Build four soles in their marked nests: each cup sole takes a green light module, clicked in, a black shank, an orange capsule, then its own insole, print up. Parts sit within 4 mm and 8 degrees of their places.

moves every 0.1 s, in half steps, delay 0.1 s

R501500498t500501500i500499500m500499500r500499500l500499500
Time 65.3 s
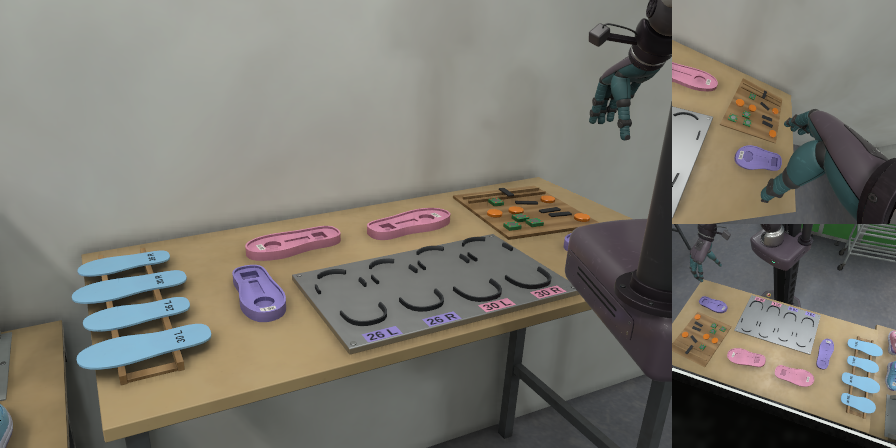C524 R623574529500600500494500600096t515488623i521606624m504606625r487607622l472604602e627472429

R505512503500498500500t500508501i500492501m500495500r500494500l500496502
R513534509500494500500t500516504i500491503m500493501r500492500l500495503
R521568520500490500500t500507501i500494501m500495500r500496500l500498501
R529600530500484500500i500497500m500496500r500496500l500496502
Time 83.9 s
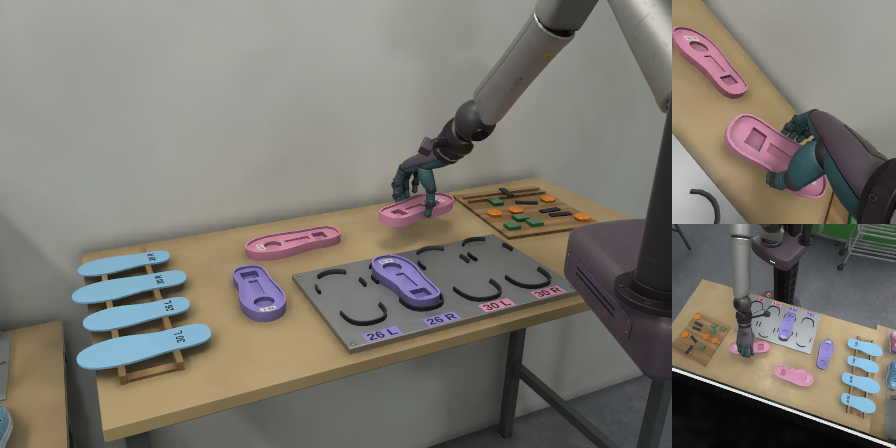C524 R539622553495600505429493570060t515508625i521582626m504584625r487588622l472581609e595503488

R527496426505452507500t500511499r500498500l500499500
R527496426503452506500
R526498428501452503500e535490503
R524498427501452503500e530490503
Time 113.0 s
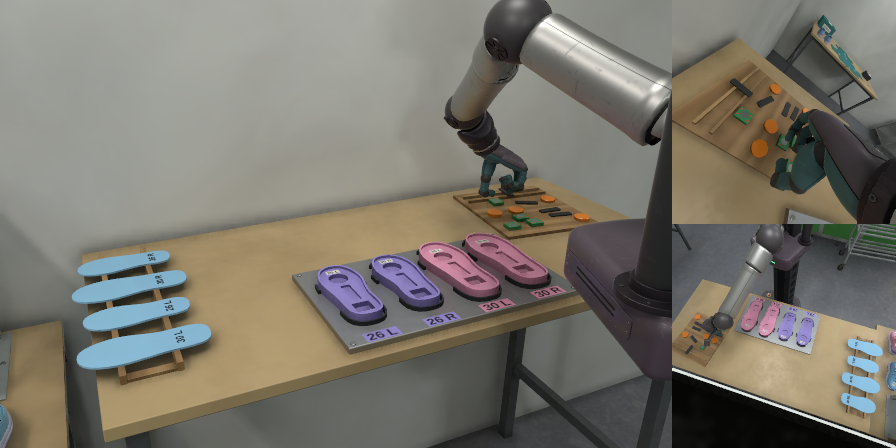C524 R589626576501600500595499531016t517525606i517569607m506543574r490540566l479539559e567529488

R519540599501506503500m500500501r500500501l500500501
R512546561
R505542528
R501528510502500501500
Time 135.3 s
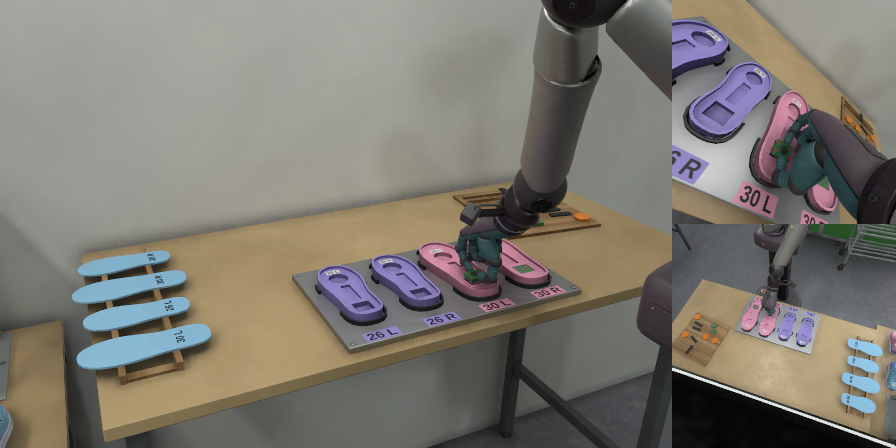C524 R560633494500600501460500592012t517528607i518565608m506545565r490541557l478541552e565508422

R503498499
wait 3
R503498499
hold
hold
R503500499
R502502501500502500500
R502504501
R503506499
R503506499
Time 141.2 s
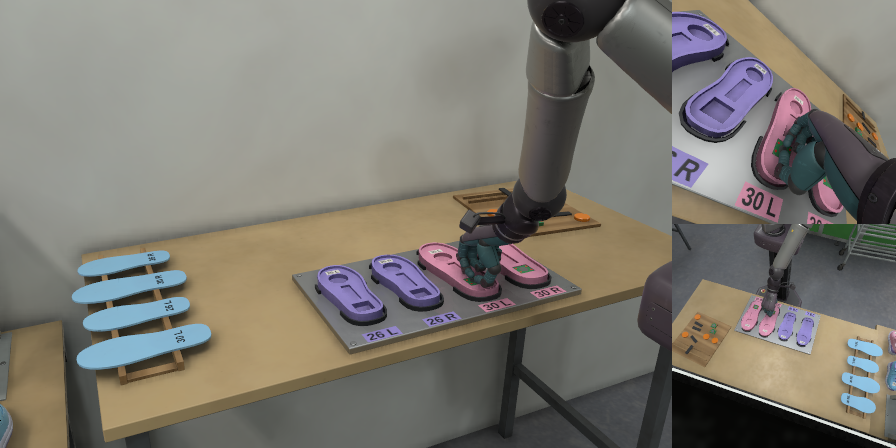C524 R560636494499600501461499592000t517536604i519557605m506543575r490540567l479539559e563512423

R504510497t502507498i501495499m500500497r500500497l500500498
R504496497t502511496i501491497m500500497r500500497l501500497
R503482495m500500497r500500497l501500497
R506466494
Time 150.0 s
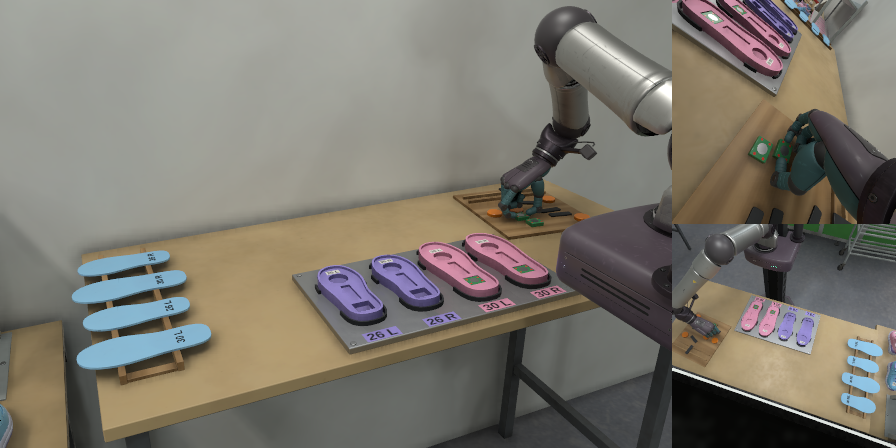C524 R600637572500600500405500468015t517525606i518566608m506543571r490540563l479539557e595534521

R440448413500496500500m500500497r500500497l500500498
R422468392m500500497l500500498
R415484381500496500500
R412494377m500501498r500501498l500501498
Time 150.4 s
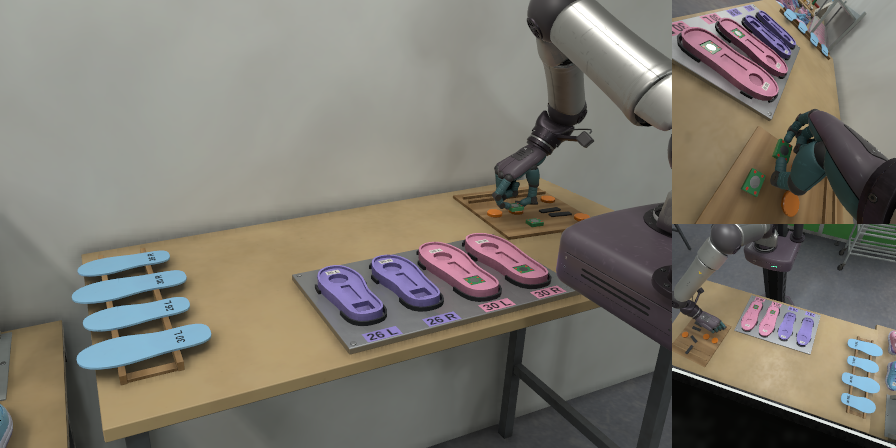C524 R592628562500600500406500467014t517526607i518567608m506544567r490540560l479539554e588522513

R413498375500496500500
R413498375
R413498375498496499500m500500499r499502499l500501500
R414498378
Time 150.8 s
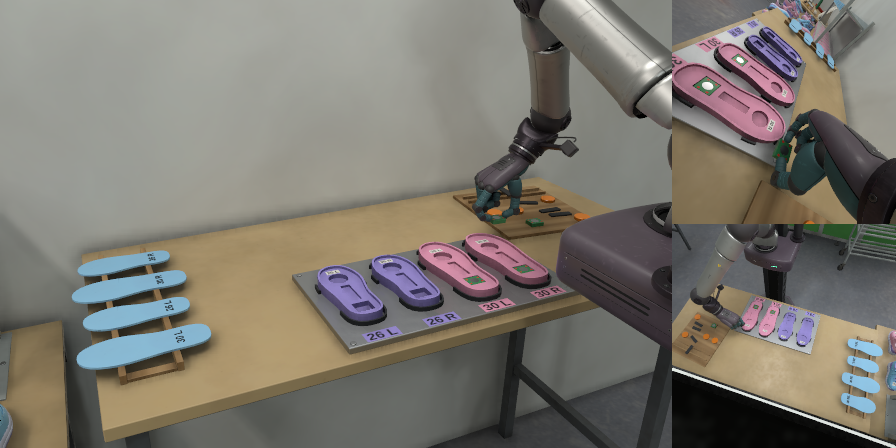C524 R578628542500600501406500465015t517526607i518567608m506544565r490541558l479540552e578512501

R415498376500496500500
R414498378500496500500
R415498376
R415500376500496500500
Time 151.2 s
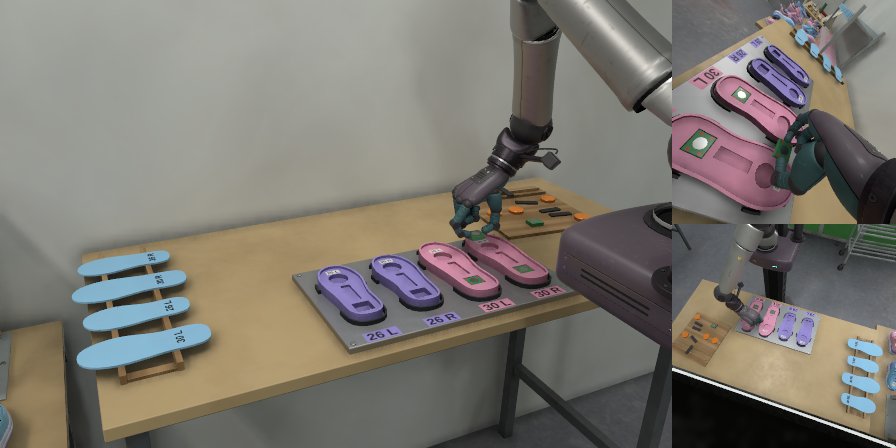C524 R563628523500600501407500463014t517526607i518567608m506544564r490542557l478541552e572504488

R415500376
R415498376499496502500
R416500379
R417502380499496502500
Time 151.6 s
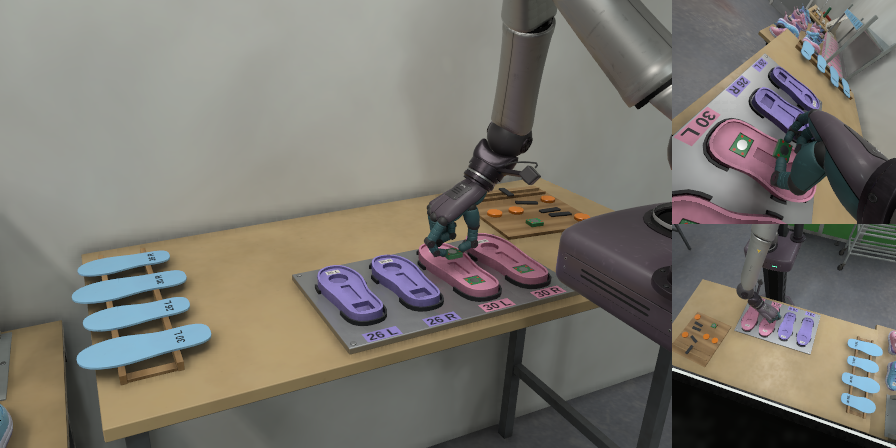C524 R549628503500600501408501462014t517526607i518567608m506544564r490543557l478541552e568499476

R428510395
R445518418e473506458
R467524448500498500500
R485524474
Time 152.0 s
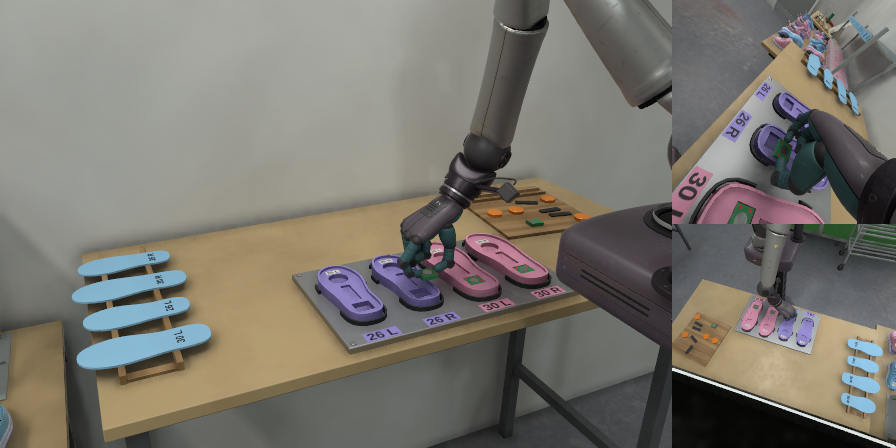C524 R536629486500600500408500460014t517526607i518567608m506544564r490543557l478541552e566497466

R496518491
hold
hold
hold
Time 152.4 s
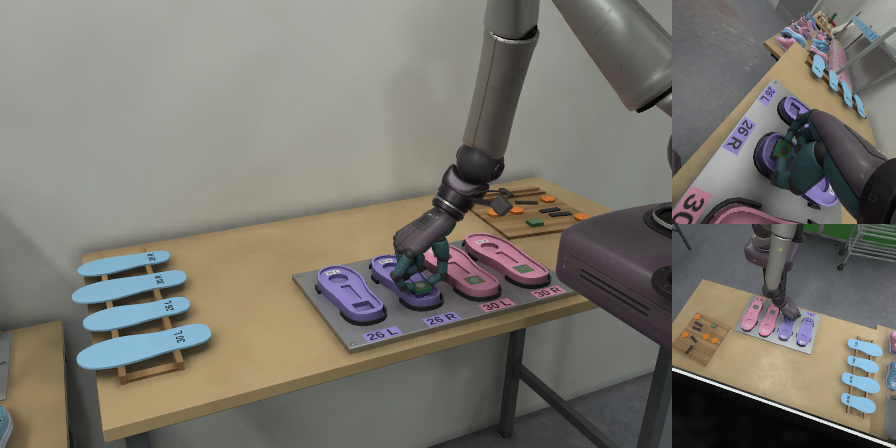C524 R534633483500600500409500459014t517526607i518567608m506544564r490543557l478541552e562499465

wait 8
R503498499
hold
hold
hold
R504502500500502500500
R504504502500504500500
R504506502
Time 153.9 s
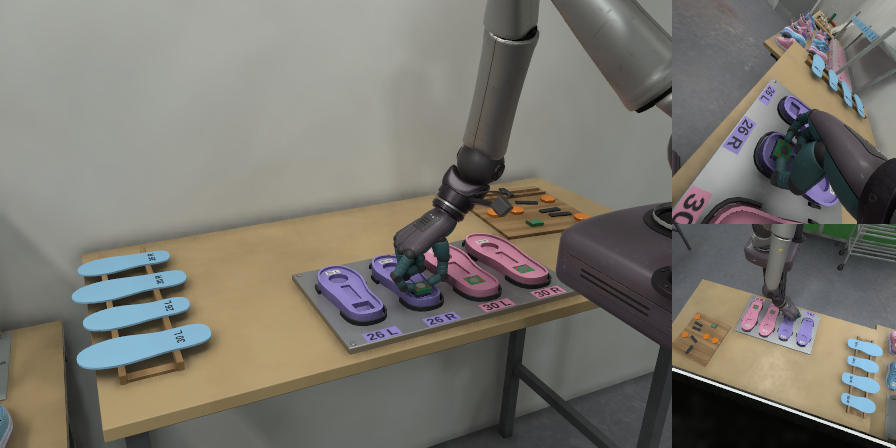C524 R534633483500600500408500460014t517526607i518567608m506544564r490543557l478541552e562500466

hold
R503504499
R503504499
hold
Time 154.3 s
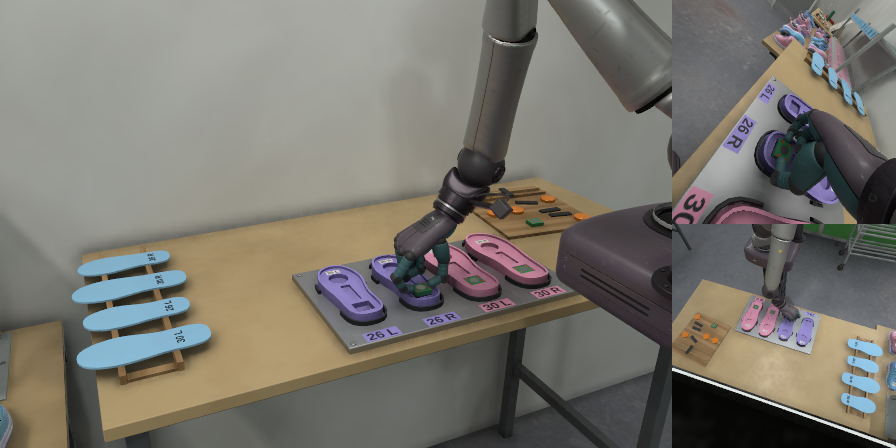C524 R534634483500600500408500461014t517526607i518567608m506544564r490543557l478541552e562500466

hold
R501500498
hold
hold
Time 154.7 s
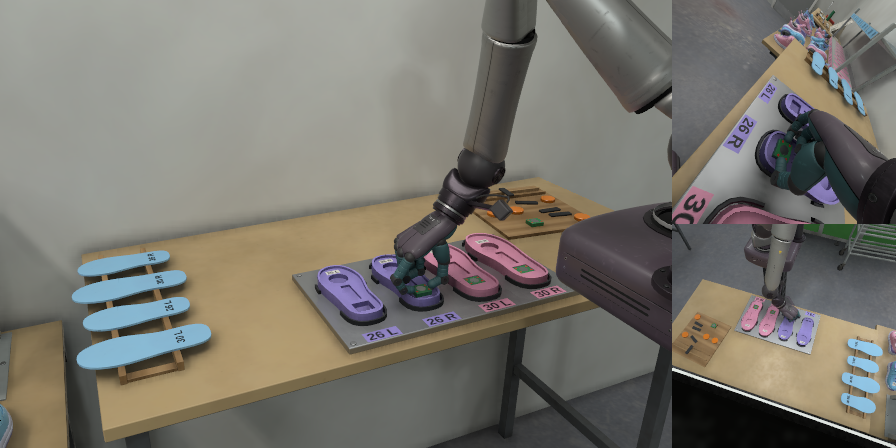C524 R534634483500600500408500461014t517526607i518567608m506544564r490543557l478541552e561501466

hold
hold
R503500499
R503502499
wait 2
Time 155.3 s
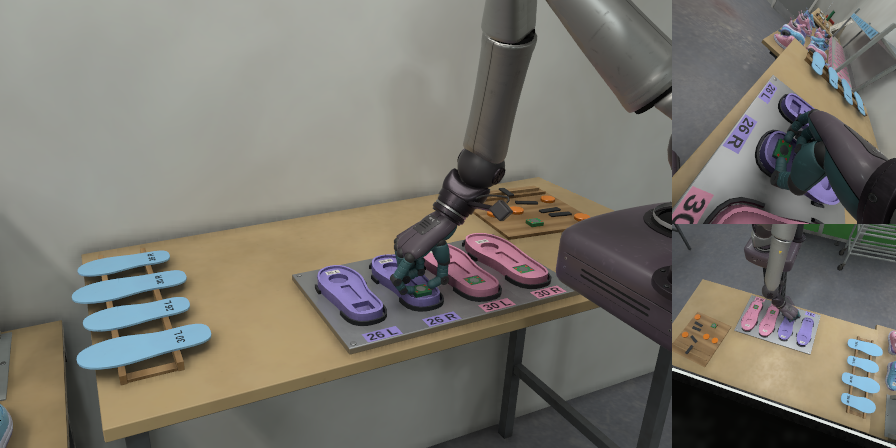C524 R534635483500600500408500461014t517526607i518567608m506544564r490543557l478541552e561501466

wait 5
Rt500501499i500498499
Rt500500499i500499500
Rt500498500i500502500
Rt500496500i500504500
hold
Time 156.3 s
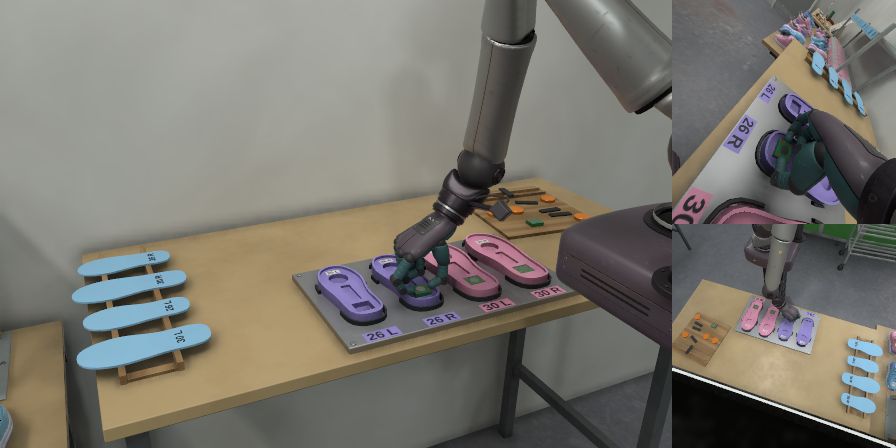C524 R534635483500600500408500461015t517525606i518567608m506544564r490543557l478541552e561501467

hold
R503494499t499498501
R503486499
R503480499
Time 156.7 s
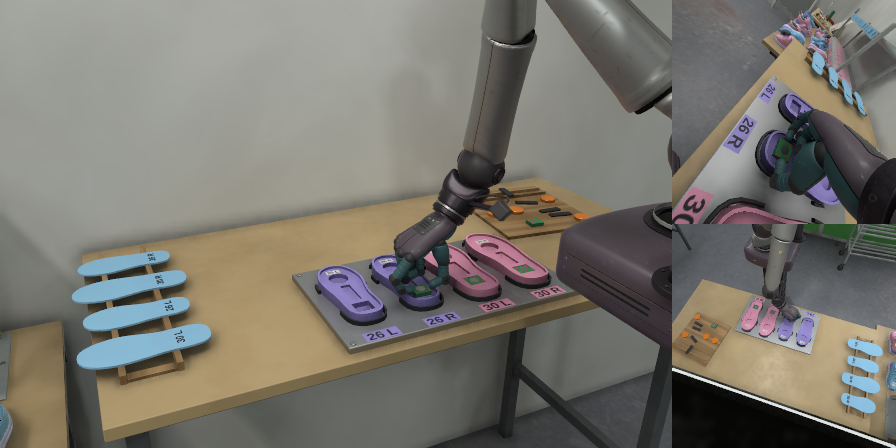C524 R534635483500600500408500461019t517523606i518570608m506544564r490543557l478541552e561501466

R504484502t500501500m500500503r500500502l500500502
Ri499500500m500499506r500499504
Rm500499507r500500504l501497503
Rm500500506r500498506l501498503
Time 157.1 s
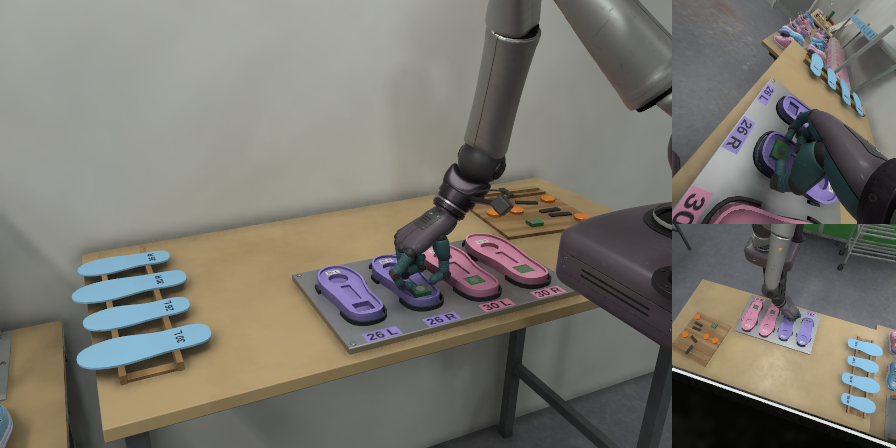C524 R534632483500600500408500461020t517523607i517571608m506544567r490542559l478541554e563499466

Rr500498504l500500503
Rt501512500i502488500m500500503r500499504l500500504
hold
Rt500507500i500498499
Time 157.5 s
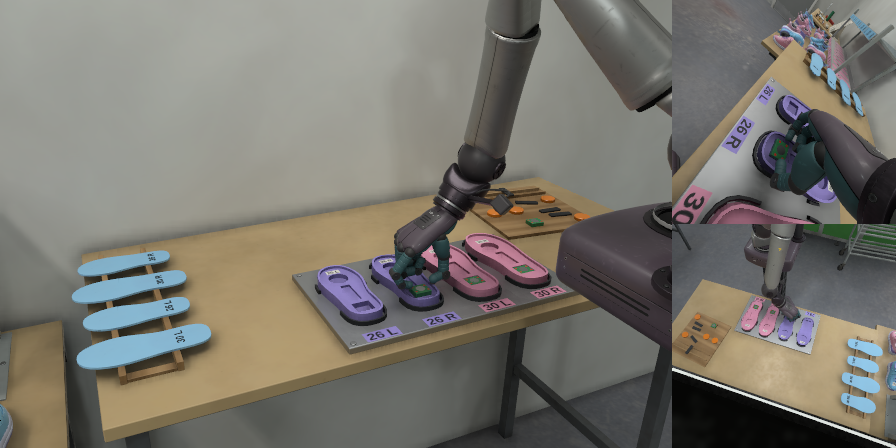C524 R534632483500600500408500461015t517526607i517568608m506544574r490540565l478540558e563499466

Rt500499499i500500499m500500499r500500499l501500499
Rt500496500i500497500m499500500r500500499l501500500
Rt500499500
Rt500503500i500497500
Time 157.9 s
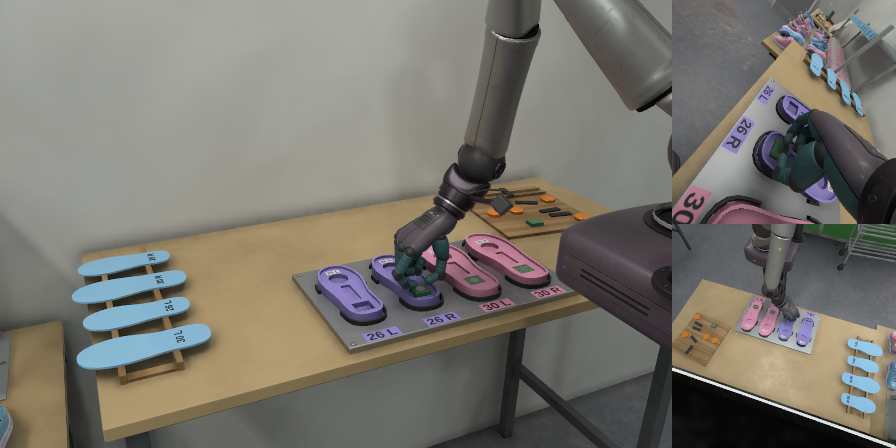C524 R534632483500600500408500461006t517531606i518561608m506543574r490540566l479539559e563499466

Rt500504500
Rt500501499i500498499m501500500
Rt500502500i500499500
Rt500500499i500498499
Rt501503498i501496498m500500498r500500498l500500498
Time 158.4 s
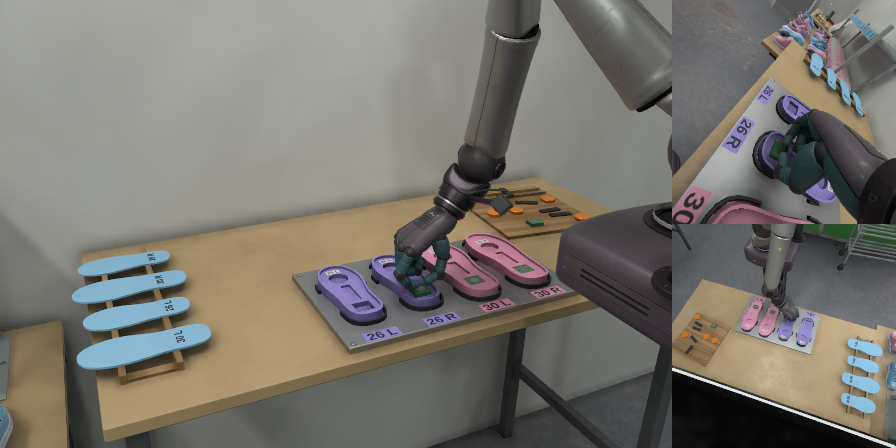C524 R534632483500600500408500461001t517534606i518558608m507543574r490540566l479539560e563499466

Rt500501500i500501500m500501500r500500501l500500501
Rr500500501l500500501
Rl500500501
hold
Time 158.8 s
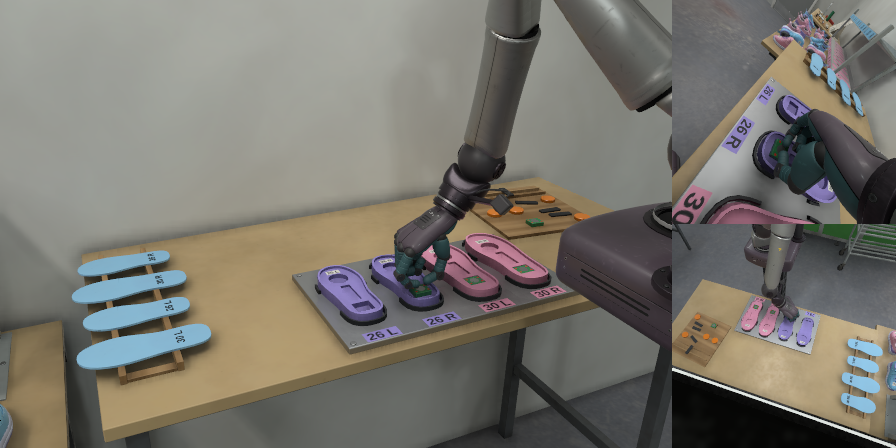C524 R534632483500600500408500461001t518536606i518559607m507544574r490540566l479539560e563499466

hold
R501502498
R501508498
R501514498
R503518499
R503522499
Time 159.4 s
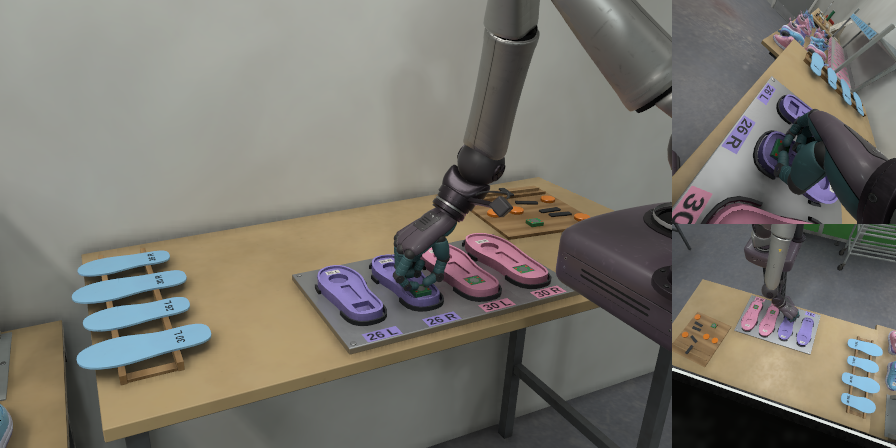C524 R534633483500600500408500461001t517536606i518559607m507544574r490540566l479539560e562500466

R503526499
R503530499t500499501
R503532499t500499502i499500502
Rt501502501i500499501r500500499
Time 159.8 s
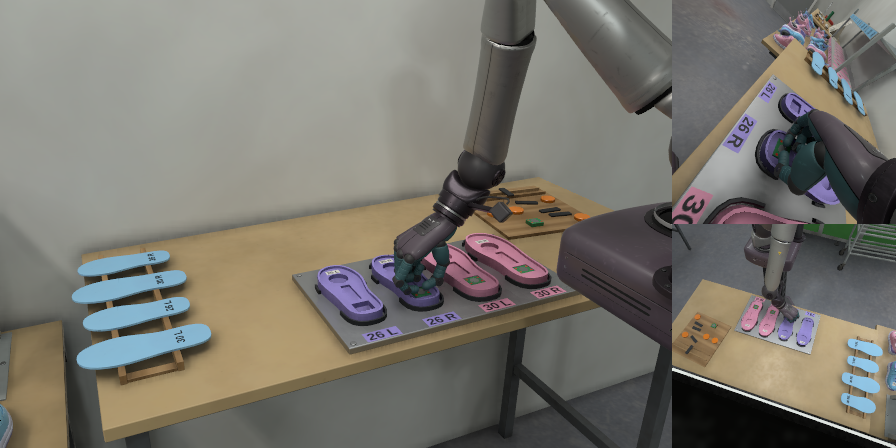C524 R534635483499600500408499461000t517536605i519558606m507544574r490540566l479539560e561502467

R504524500t501507498i500496499m500500497r500500497l501500497
R504512500t501510496i501493497
R504496497m500500497r500500497
R504480497t501503500i500498501m500500497r500500497l501500497
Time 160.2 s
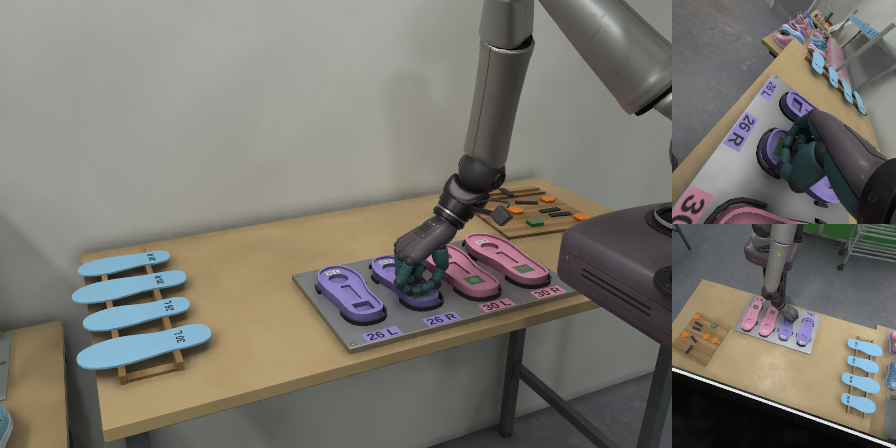C524 R534637483499600500408499461000t517541603i520553603m507544572r490540564l479539557e560503468

R504468500t501501500i500499501l500500498
R510456507500502500500t500497502i499503502m499500500r500500499l500500499
R520452518500508500500t499489503i498511503m499500502r500500502l500500502
R541462543500522500500t499485503i498516502r500501504
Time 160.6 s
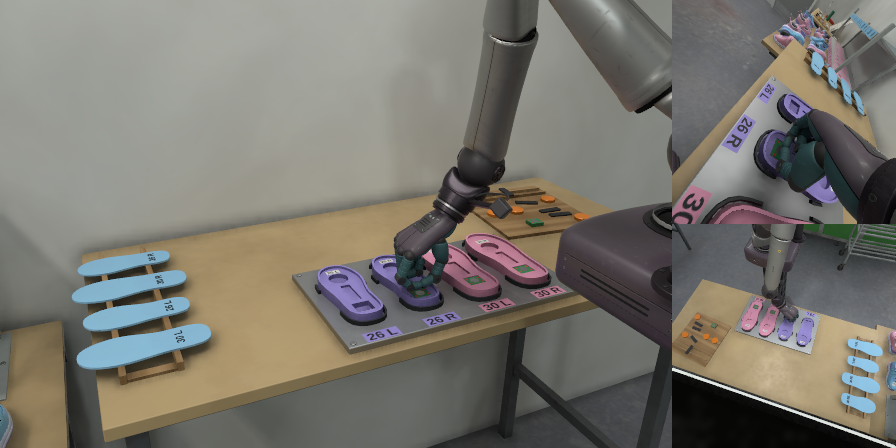C524 R534633484500600500408500461000t518541604i519554605m507544569r490540561l479539555e563499467

R560474565500536500500t499487501i498513501m500500502e528482515
R574486581500546500500t500492500m500500502r500500502l500500502
R580494587500550500500m500500503r500500502
R581496590500552500500l500500502
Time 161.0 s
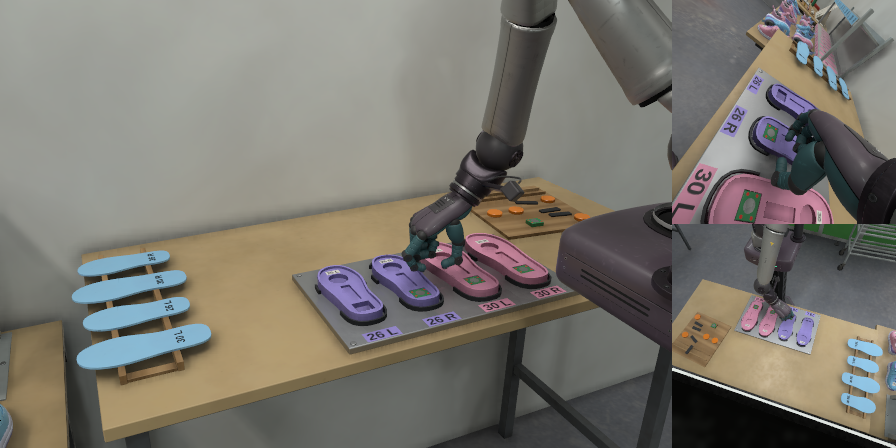C524 R542628492500600500403500476017t517525606i517570607m506544572r490540565l479539558e568496468

R583500591500552500500
R583500591500552500500
R584500589502552501500
R584498589502552501500e517510539
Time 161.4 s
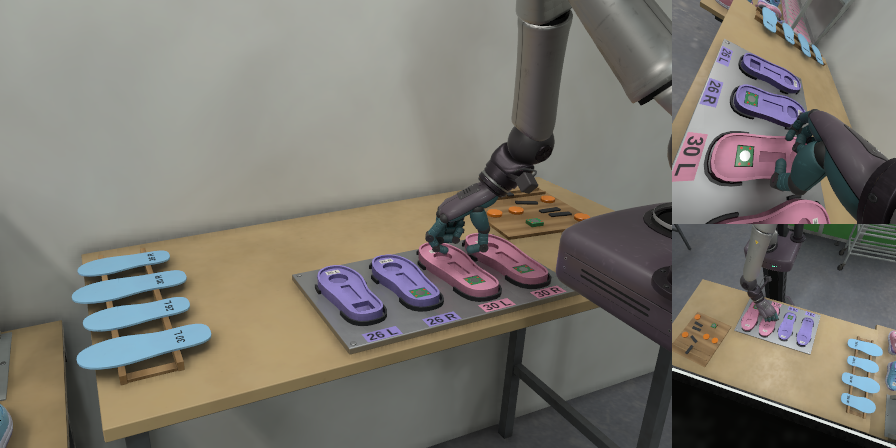C524 R555628507500600500400500505018t517524606i517570607m506544574r490540566l478539559e572496476

R581498590501552498500e516512538
R581498590501552498500e516514538
R581500590500552500500e518514542
R583500591500552500500e519514540
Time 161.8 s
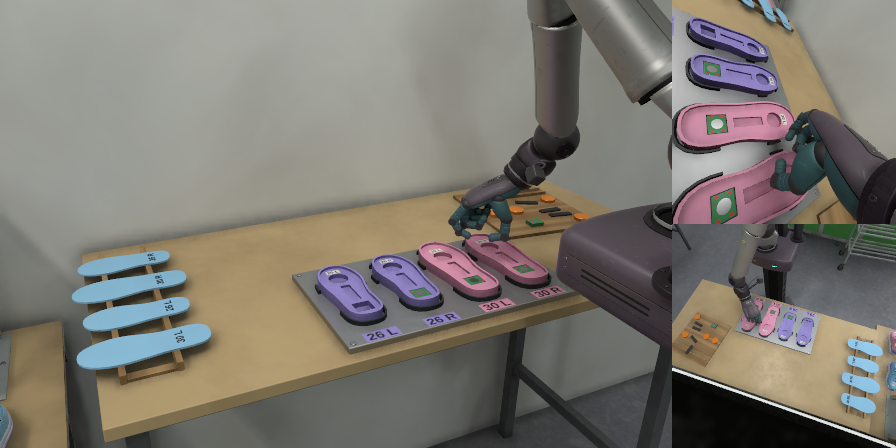C524 R568628521500600500406500534018t517524606i517570607m506544574r490540566l478539560e575498482

R583500591500552500500e519516540
R583498591501552498500
R583498591503552499500
R581498590503552499500
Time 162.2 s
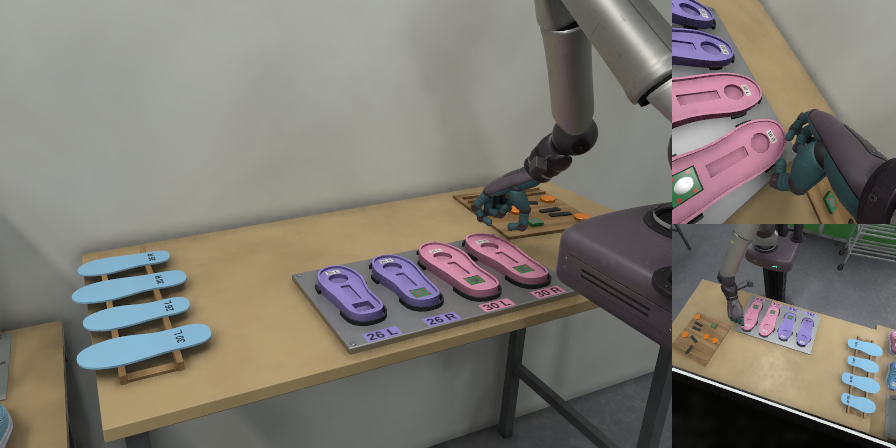C524 R581628536500600499420501559018t517524606i517570607m506544574r490540566l478539560e578500489

R584498589502552501500
R582500588500552500500
R581502590500552500500e517524536
R578512586500550500500e510534540
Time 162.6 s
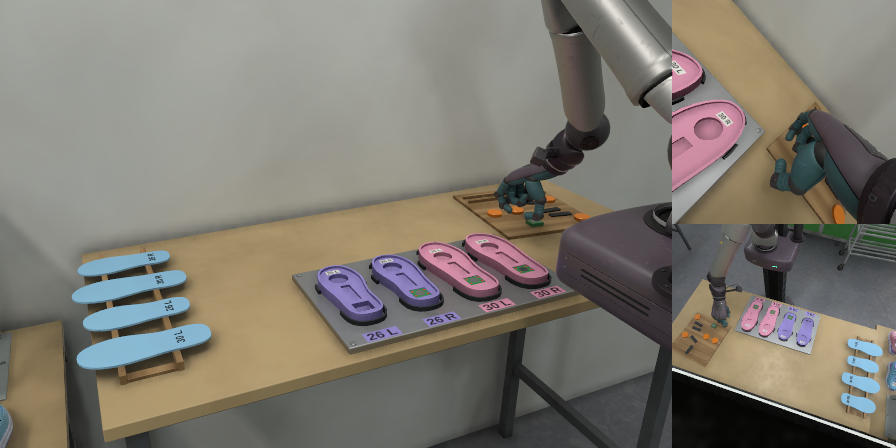C524 R592628549500600500437500578018t517524606i517570607m506544574r490540566l478539560e582502495

R572524578501548498500
R553534556503540499500
R532540533503528499500
R514534512502516501500
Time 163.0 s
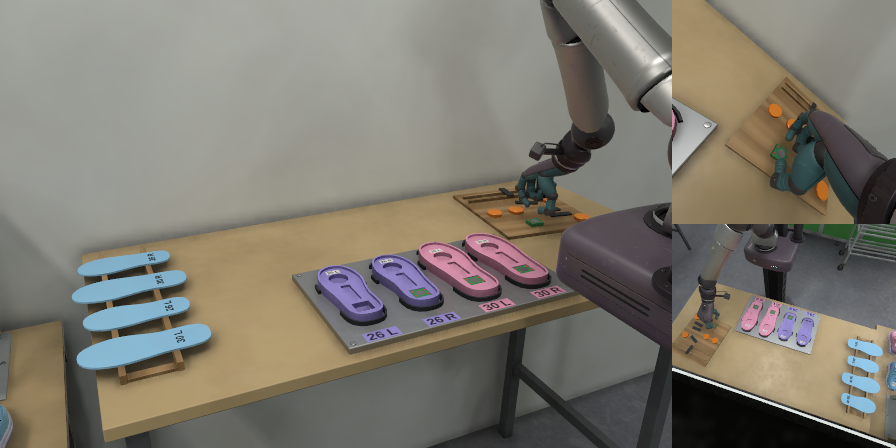C524 R605631563500600499463501593018t517524606i517570607m506544574r490540566l478539560e584508501

R504526505
hold
R501506498
hold
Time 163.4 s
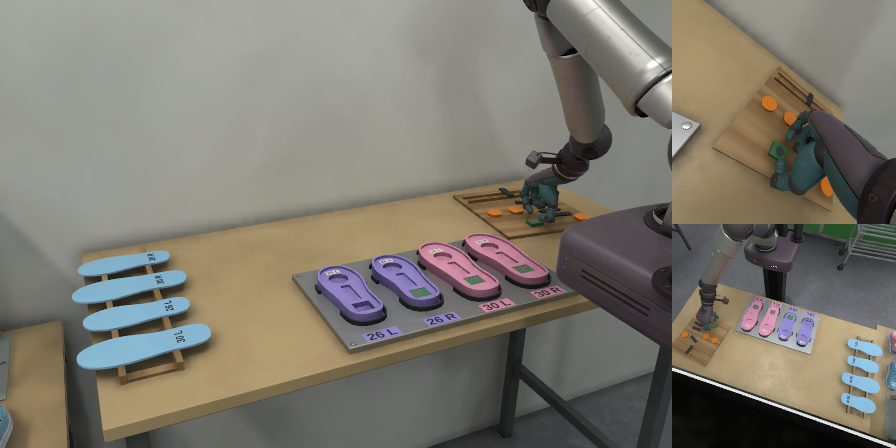C524 R607636565500600500470500595018t517524606i517570607m506544574r490540566l478539560e583513504

hold
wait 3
R502504501
R502508501
R502512501
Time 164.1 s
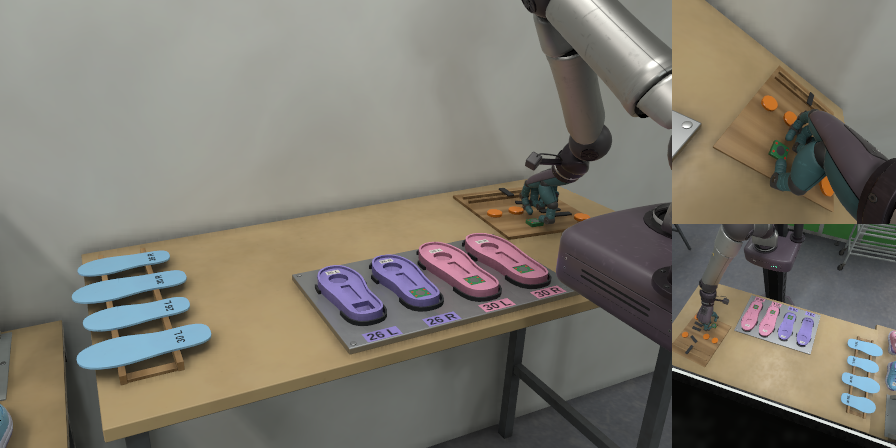C524 R607636565500600500470500595018t517524606i517570607m506544574r490540566l478539560e583513504

R502512501
R501510498
R501508498
hold
